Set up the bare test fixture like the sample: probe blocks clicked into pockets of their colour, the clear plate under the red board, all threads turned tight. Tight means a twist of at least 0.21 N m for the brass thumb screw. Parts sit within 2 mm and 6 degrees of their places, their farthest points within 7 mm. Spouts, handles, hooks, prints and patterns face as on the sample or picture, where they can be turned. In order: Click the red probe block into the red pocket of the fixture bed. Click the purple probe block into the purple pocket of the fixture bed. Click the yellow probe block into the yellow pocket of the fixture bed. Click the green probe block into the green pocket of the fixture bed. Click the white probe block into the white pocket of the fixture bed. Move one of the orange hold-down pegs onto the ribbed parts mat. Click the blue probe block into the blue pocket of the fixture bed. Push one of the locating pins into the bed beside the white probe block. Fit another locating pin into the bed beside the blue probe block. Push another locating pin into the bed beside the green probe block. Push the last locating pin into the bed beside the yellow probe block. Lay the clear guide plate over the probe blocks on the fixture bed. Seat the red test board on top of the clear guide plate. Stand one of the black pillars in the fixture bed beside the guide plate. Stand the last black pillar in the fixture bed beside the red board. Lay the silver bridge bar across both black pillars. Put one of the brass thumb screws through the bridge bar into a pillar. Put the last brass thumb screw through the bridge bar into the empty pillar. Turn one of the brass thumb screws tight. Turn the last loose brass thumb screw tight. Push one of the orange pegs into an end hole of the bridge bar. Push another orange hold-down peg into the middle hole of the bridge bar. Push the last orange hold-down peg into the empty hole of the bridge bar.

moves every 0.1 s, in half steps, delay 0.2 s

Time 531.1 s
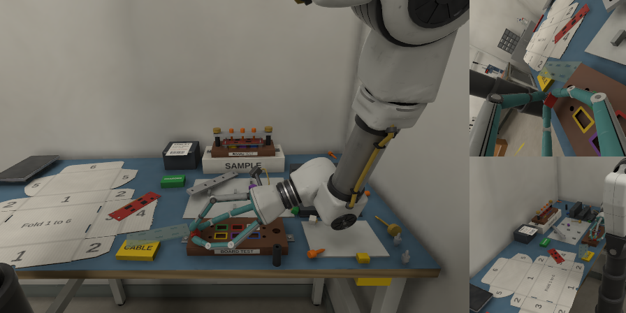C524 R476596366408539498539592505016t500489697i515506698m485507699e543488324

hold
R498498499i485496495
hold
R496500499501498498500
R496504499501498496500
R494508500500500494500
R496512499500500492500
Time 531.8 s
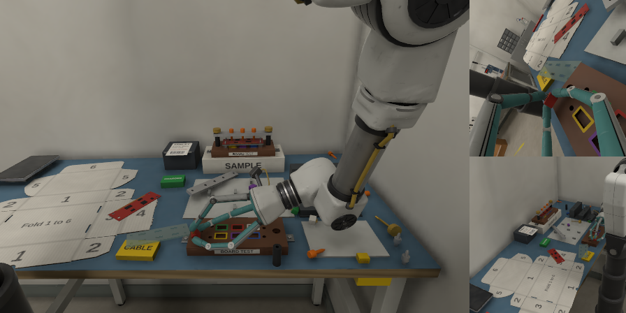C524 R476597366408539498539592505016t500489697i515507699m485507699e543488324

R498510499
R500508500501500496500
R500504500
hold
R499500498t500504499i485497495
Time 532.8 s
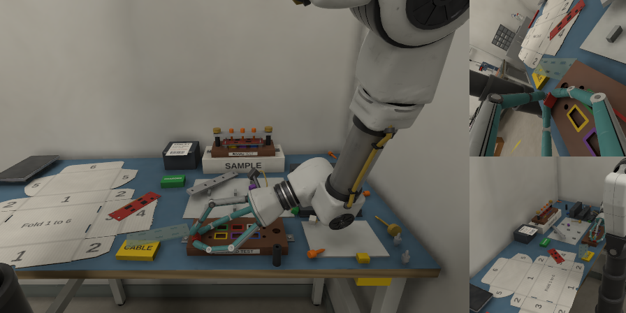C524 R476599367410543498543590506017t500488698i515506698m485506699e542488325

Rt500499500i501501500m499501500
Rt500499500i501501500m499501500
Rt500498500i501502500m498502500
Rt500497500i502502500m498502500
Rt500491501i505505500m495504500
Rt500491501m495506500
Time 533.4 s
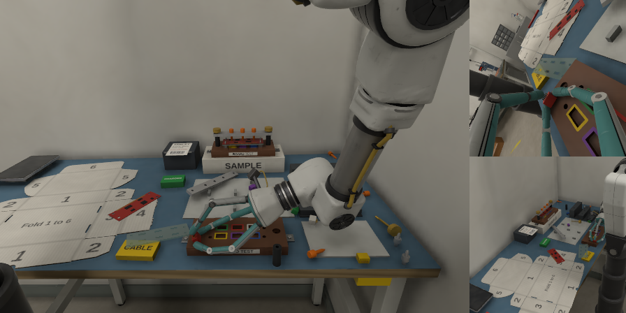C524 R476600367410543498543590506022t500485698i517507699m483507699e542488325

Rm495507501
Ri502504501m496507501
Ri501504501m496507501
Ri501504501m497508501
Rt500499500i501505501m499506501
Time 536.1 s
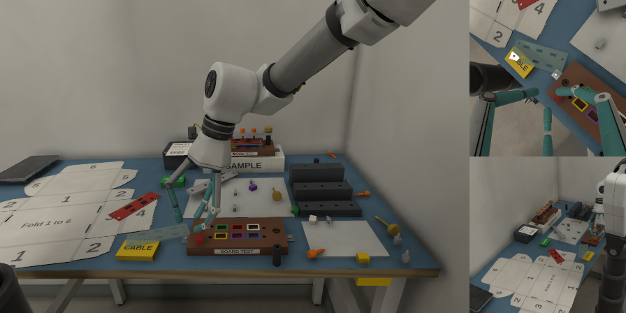C524 R475588366471596499595529512035t500476699i521512700m479512699e545470311

R488500502504498463500
R490498501502500472500e493520559
R494498500501500483500
R498498499
hold
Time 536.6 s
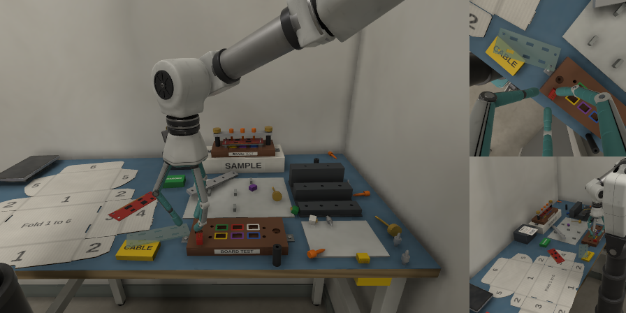C524 R474589366498600500599502513035t500476699i521512700m479512699e544476325

hold
hold
hold
R498508499
R499520496
R501534496500502500500
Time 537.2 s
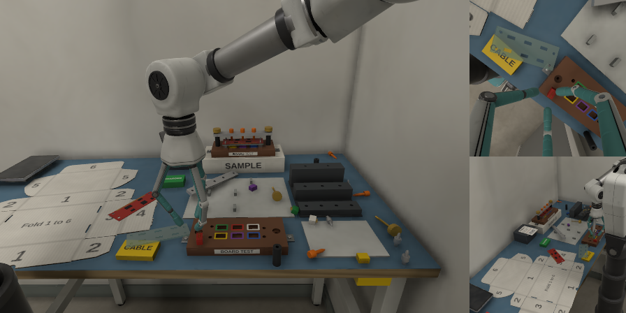C524 R475589367500600500599500513035t500476699i521512700m479512699e544477328

R501544498
R501544498
R499538496500502500500
R499528498
R497518497
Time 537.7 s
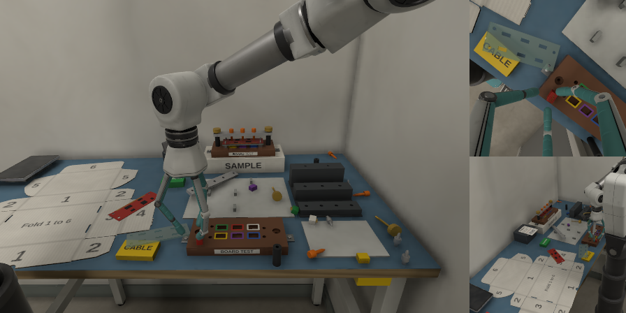C524 R475595366500600500599500512035t500476699i521512700m479512699e543479330

R498510499
hold
hold
hold
Rt500502500i497499500m502499500
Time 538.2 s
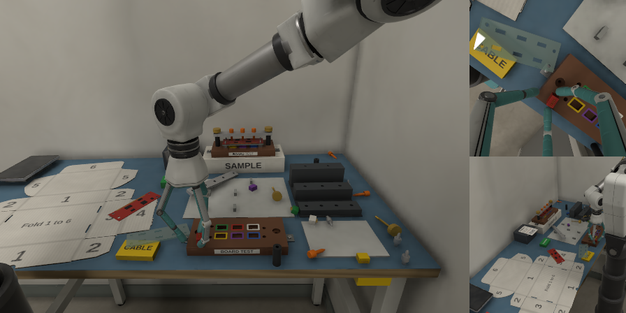C524 R475600366500600500599500512035t500476699i521512700m479512699e543481332

Rt500508500i495497500m507496500
Rt500510500m509495500
Rt500504500i495497500m504498500
Ri498499499
Rt500503498i492496497m506497497
Rt500508497i487494495m512494495
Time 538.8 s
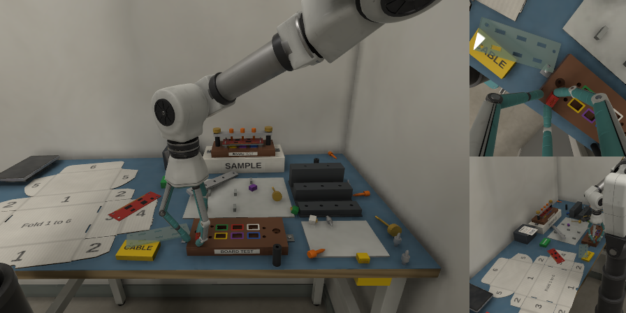C524 R475600366500600500599500512022t500484699i517509700m484508700e543481332

Rt500509497i486493495m514493495
hold
hold
hold
Ri486497496
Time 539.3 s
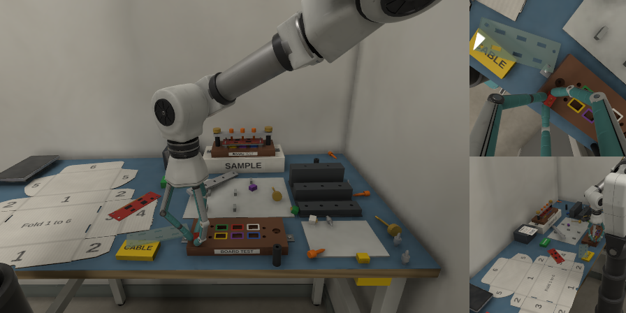C524 R475600366500600500599500512013t500492696i515504698m485504698e543481332

hold
R499492498499498498500
R499484498499494498500
R502476501500486500500
R507472502500478500500
R514474504502468499500
R517478507502460499500
R522482510502454499500
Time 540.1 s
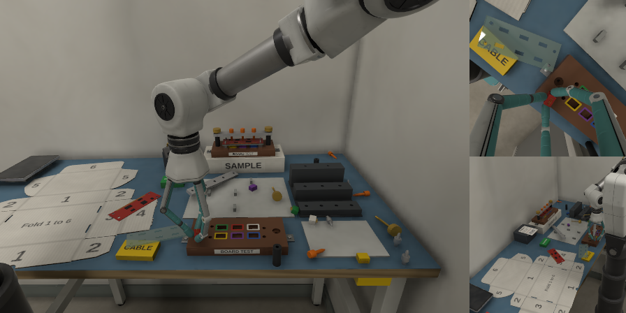C524 R476597367500600500598500518013t500492696i515504698m485504698e543480330

R524484511500452500500
R526486511500452500500
R526488511500452500500
R526490511502452499500
R529492512502452499500
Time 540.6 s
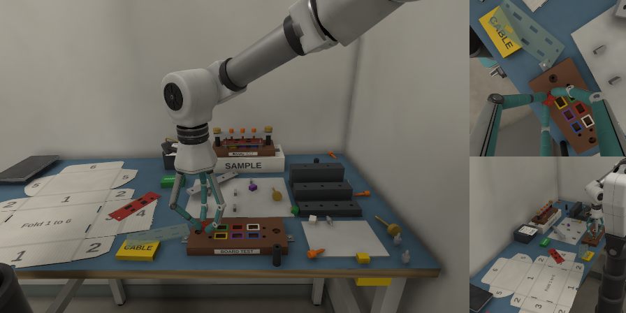C524 R481593369500600501588499547013t500492696i515504698m485504698e544476326

R529494512502452499500
R529496512500452500500
R529498512500452500500
R529500512502452499500m514497496
R528500510502452499500
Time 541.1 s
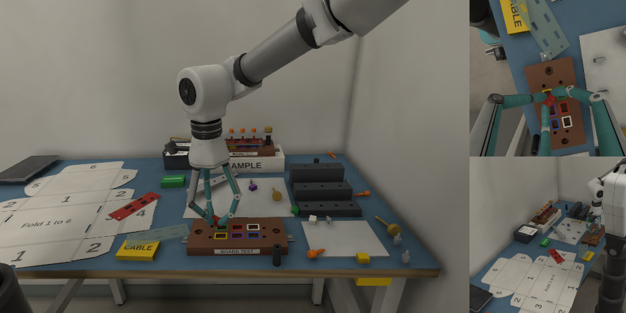C524 R487592372500600501567499574013t500492696i515504698m485504698e545474321

R528502510502450499500
R528502510502450499500
R526504511502452499500
R524506510501452498500
R521508508501454498500
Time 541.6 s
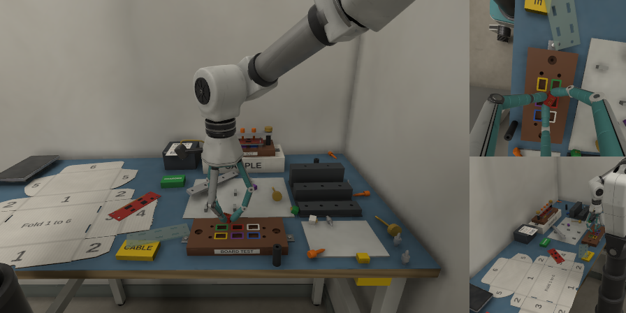C524 R493593374500600502538498592013t500492696i515504698m485504698e545473318

R517512507500460500500
R512516505500466500500
R507520504500476500500i486498496
R502518501
R500512500
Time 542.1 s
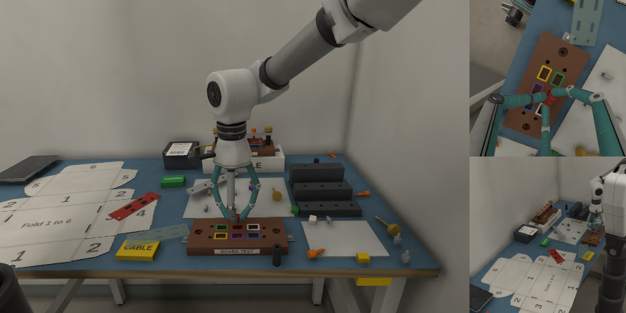C524 R498595376499600502509498600013t500492696i515504698m485504698e545473318

R499506498
hold
hold
hold
R498498499500498500500
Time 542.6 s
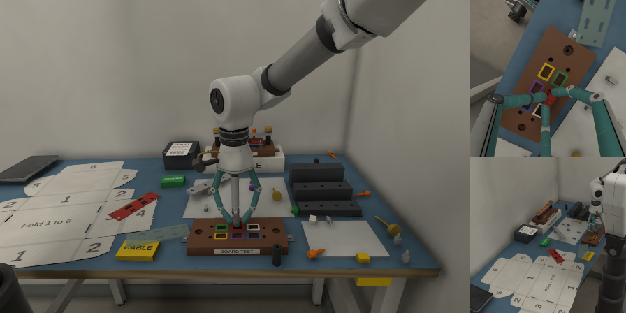C524 R499598377499600502503498600013t500492696i515504698m485504698e545474319

R498500499
R498502499m514498496
R498504499500498500500
R498506499
R498506499
R498508499
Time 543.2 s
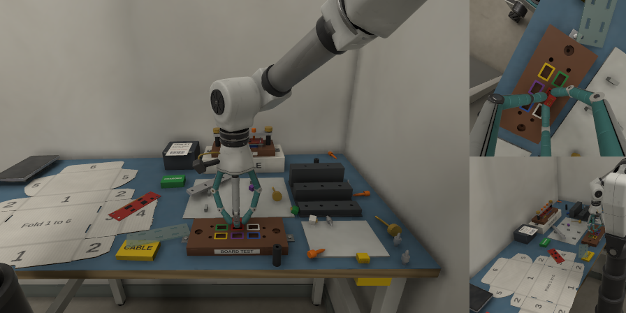C524 R499599377499600502502498600013t500492696i515504698m485504698e545474319

R498506499
R498506499
hold
R497502497m514497496
hold
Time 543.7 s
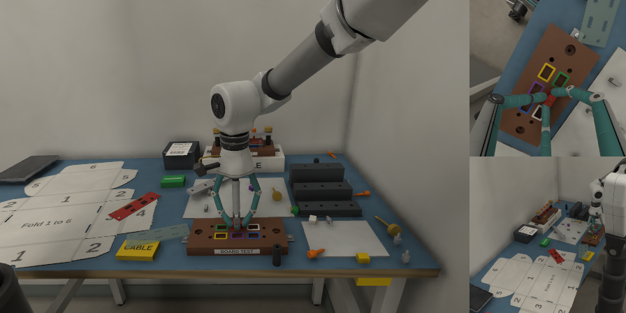C524 R499600377499600502501498600013t500492696i515504698m485504698e545475320

hold
hold
Ri493499498m507499498
Rt500499500i500499500m501500500
Ri501500500m499500500
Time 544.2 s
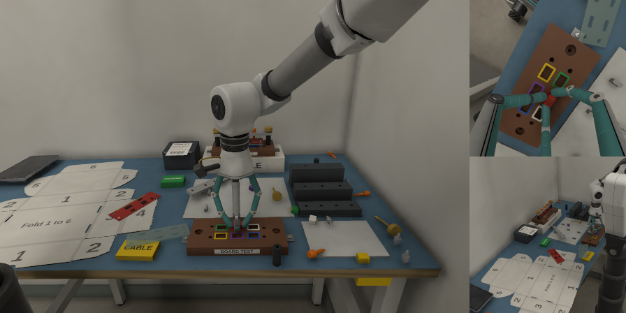C524 R499601377499600502501498600013t500492696i515504698m485504698e545475321

R498498499t500498500i501501500m499501500
Rt500497500i501502500m498501500
Rt500497500i502502500m498502500
Rt500496500i503502500m496503500
hold
